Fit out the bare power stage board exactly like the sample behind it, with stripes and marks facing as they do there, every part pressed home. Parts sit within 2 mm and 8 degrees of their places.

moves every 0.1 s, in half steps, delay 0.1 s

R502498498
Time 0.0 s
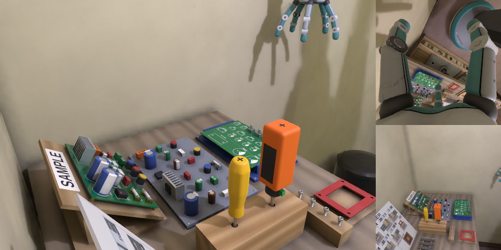C527 R593542496500600500521500402158t500410647i585472647m553573647r447573647l415472647e647404454

R497498493500502500500
R489498484500504500500
R475498467500506500500
R461498446500510500500
R443500421500516500500
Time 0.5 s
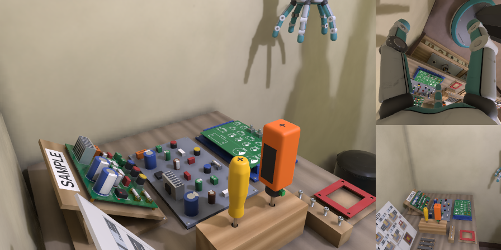C527 R589542491500600500517500401158t500410647i585472647m553573647r447573647l415472647e645404452

R428500402500522500500
R420500390500524502500
R417502386500524502500
R415504383498524502500
R413506383498526500500
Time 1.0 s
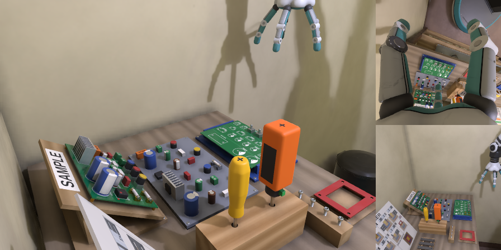C527 R568543462500600501496501400158t500410647i586472647m553573647r447573647l415472647e636406442

R413508385500526500500
R415510385500524502500
R420510392498524502500
R428508402498522502500
R443506423498516502500
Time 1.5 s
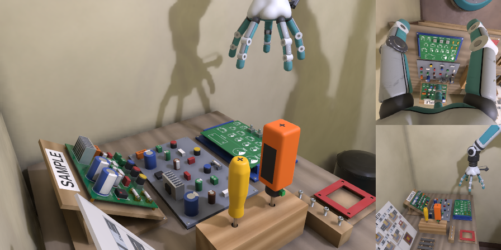C527 R545546431501600501472501404158t500410647i586472647m553573647r447573647l415472647e622415430

R459504444498512502500
R475502467498508502500
R488500486
hold
R500498500
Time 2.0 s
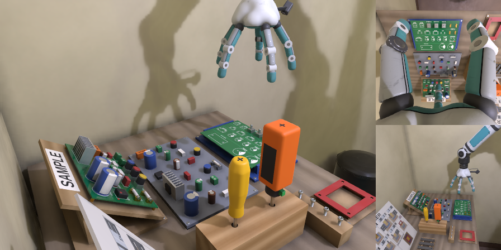C527 R536547420500600500465500407158t500410647i586472647m553573647r447573647l415472647e616421424

hold
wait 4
R504496503
hold
R504496503
hold
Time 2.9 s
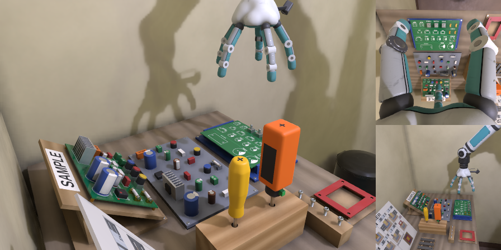C527 R536547420500600500465500406158t500410647i586472647m553573647r447573647l415472647e616421424

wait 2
Ri505498498l495498498
Ri514496493l486496493
Ri518494490l482494490
Ri520494486l480494486
Ri515495489l485495489
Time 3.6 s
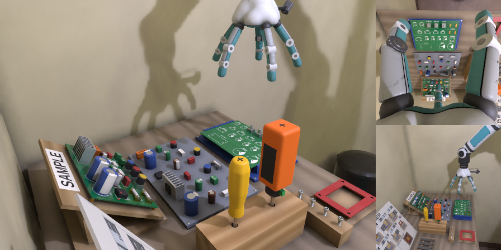C527 R536547420500600500465500406158t500410647i600467639m553573647r447573647l400467639e616421424

Ri510497492l490497492
hold
hold
R502498502500516500500t500502500m499498500r501498500
R502498502500532500500t500505500m497496500r503496500
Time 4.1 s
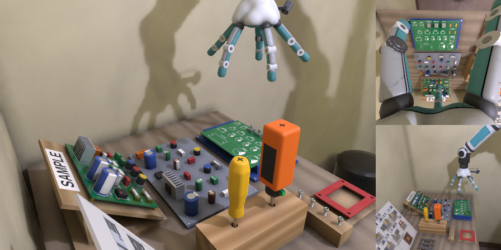C527 R536547420500600500463500407158t500410647i613464629m553573647r447573647l387464629e616421424

R502498502500544500500t500508500m495493500r505493500
R502500500500550500500t500510500m494492500r506492500
R502500500500542500500t500510500m494492500r506492500
R502498500500528500500t500508500m494492500r506492500
Rt500506500m494491500r506491500
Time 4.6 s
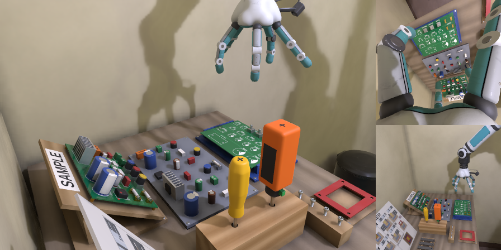C527 R536547420500600500430500428136t500424647i613464629m545562647r455562647l387464629e616421424

Rt500505500m494491500r506491500
R502498502500500502500t500506500m494491500r506491500
Rt500507500m493491500r507491500
R504498503500500500500t500508500m493491500r507491500
Rt500508500m493491500r507491500
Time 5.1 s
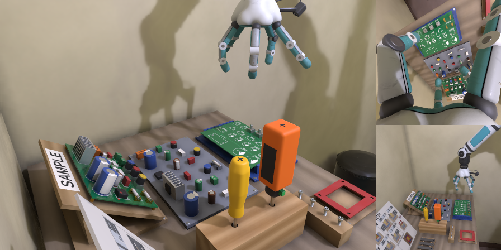C527 R536547420500600500428500430108t500434647i613464629m535548647r465548647l387464629e616421424

Rt500508500m493491500r507491500
R502506500t500508500m493491500r507491500e498510500
R502518500t500508500m493491500r507491500e498522500
R502530500t500509500m493490500r507490500e498534500
R502540502t500510500m493490500r507490500e496542499
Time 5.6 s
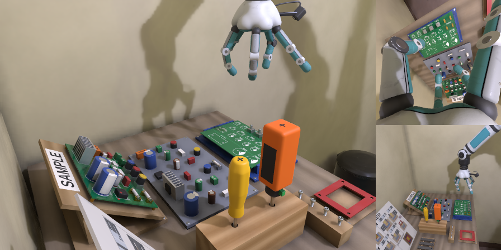C527 R536550420500600500428500430077t500446647i613464629m525535647r475535647l387464629e616423424

R502550502t500511500m493490500r507490500e494548499
R502548502t500511499m493490499r507490499e494548499
R502542500t500511499m493490499r507490499e498544500
R502538500t500511500m493490500r507490500e500542500
R502538500t500511500m494492500r506492500e500542500
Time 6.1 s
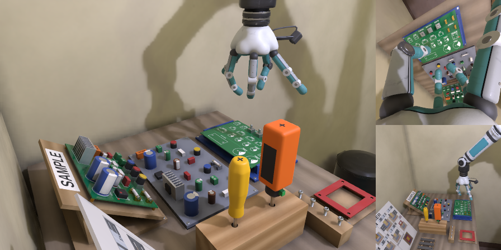C527 R536563420500600500428500430043t500463646i613464629m515521647r485521647l387464629e616435424

R502538502t500511500m497496500r503496500e498542500
R502536502t500511500m498497500r502497500e498540500
R502536502t500511500e498540500
R502536500t500503498i499500500m497495498r503495498l501500500e498540500
R502536500t500509494i497501503m493491494r507491494l503501503e498540500
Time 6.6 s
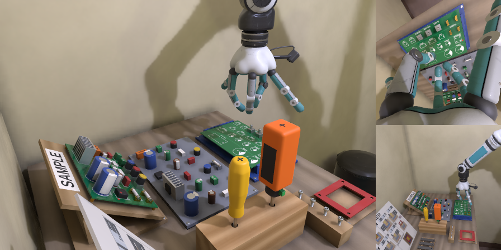C527 R536574420500600500428500430021t500480647i613464629m510514647r490514647l387464629e616446424

R502534500t500502501i501500499m500500499r500500499l499500499e500540500
R502532502t500501501i501500500m499500500r501500500l499500500e502540500
R502526502t500504498i498500502m497497498r503497498l502500502e504538501
R502514500t500511493i494502505m494492495r506492495l506502505e502524500
Rt500499502i501499498m503503502r497503502l499499498
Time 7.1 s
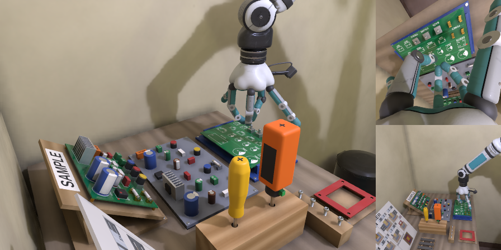C527 R536583420500600500428500430008t500486643i611464631m507509644r493509644l389464631e616456424

Ri503499497l497499497
hold
R502500502
hold
Rm500501500r500501500 B503498500
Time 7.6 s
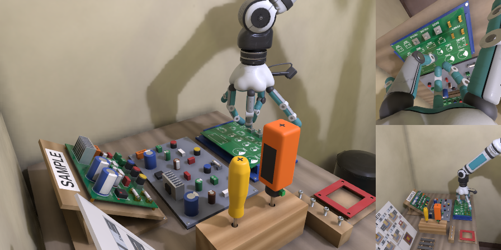C527 R536583420500600500428500430017t500483647i613463629m510513646r490513646l387463629e616457424

B511494500
B522488500
B532482500
B538478500
B541477500
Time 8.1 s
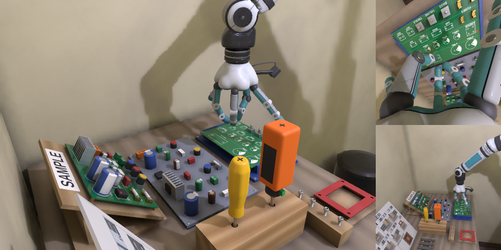C527 R525582424500600500428500430018t500483647i613463629m510513646r490513646l387463629e607457427

B539478500
B534481500
B525485500
B515491500
hold
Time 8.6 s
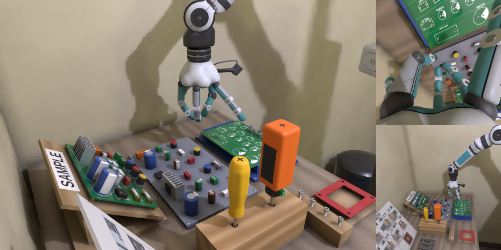C527 R504583430500600500428500430018t500483647i613463629m510513646r490513646l387463629e586456434

hold
hold
hold
hold
hold
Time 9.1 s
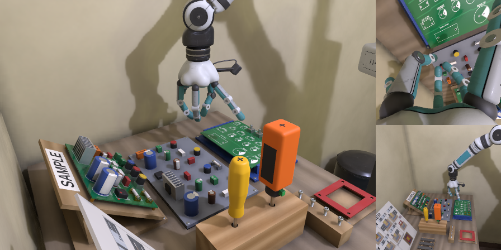C527 R504583430500600500428500430018t500483647i613463629m510513646r490513646l387463629e585457434

hold
hold
R473510467494514497500
R447526432491526492500
R444540427491526492500
R457542446493520495500
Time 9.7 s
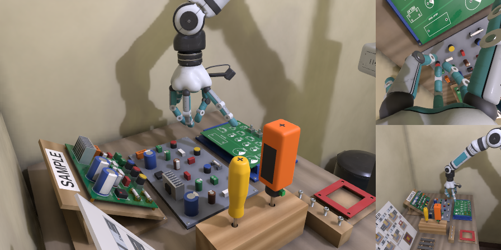C527 R499585423503600497422500438018t500483647i613463629m510513646r490513646l387463629e579463431

R479536472494512499500
R495528493
R502516500
R502508502
hold
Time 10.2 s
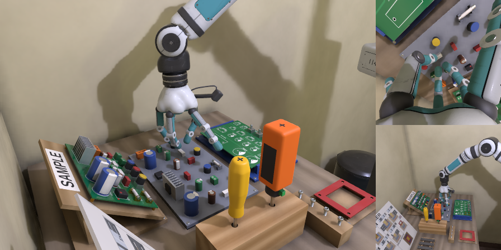C527 R493595415505600492416500446018t500483647i613463629m510514646r490514646l387463629e573473429

R502500502500500500500
hold
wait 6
R502506500
R502514500
R502518500
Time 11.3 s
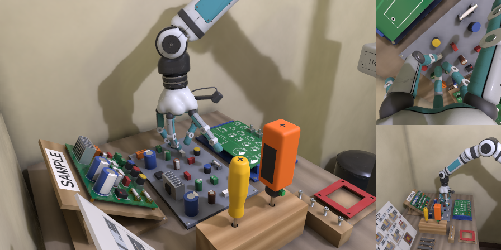C527 R493596415505600493416500446018t500483647i613463629m510514646r490514646l387463629e572474429

R502520502
R502514502
R502508500t500502500m499499500r501499500
R502502500t500505500m497496500r503496500
Rt500505500
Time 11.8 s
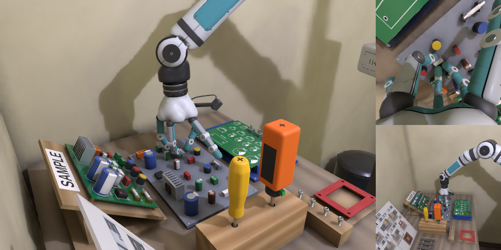C527 R492600415505600492416500446017t500483647i613463629m510513646r490513646l387463629e571477428

Rt500505500m497496500r503496500
Rt500501500m497496500
Rt500504497i499500501m498497498r502497498l501500501
Rt500508494i495502505m496494495r504494495l505502505
Rt500512493i494502505m494493494r506492494l506502505
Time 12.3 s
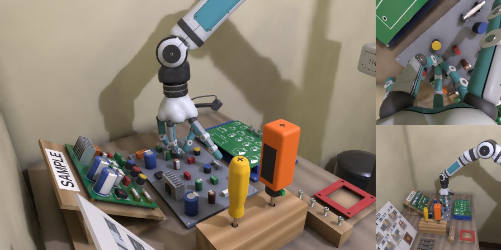C527 R492600415505600493416500446009t500487647i613463629m507510647r492510647l387463629e571477428

Ri494502505l506502505
R502496502i494502505m495493495l506502505
R502492502i494502505r505493495l506502505
R502488500i494502505l506502505
R502484500i494502504l506502504
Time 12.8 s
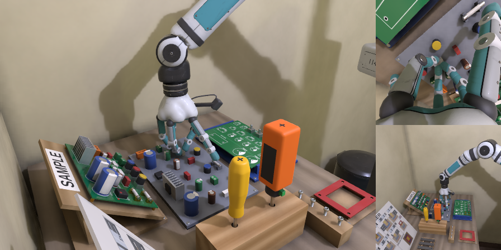C527 R492600415505600493416500446007t500489646i603466637m507510646r493510646l397466637e571476428

R504474503
R509466506
R537466519i496501502l504501502
R571470533i495502503l505502503
R605480549
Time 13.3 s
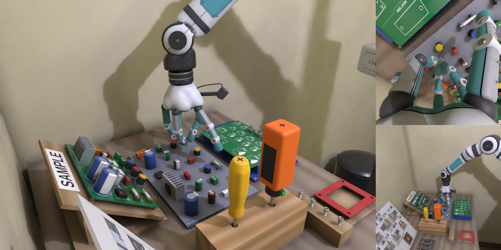C527 R498593417504600493416500446007t500489646i597469641m507510646r493510646l403469641e575470429

R626492559i496501502l504501502
R629498560
R618500554
R584500540i497501501m496492495l503501501
R549500523
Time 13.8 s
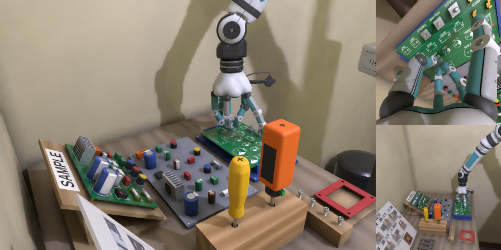C527 R530591432504600492416499446007t500489646i592470644m507510646r493510646l408470644e590451436

R521506510
R508512503
R502510500
R502504500
hold
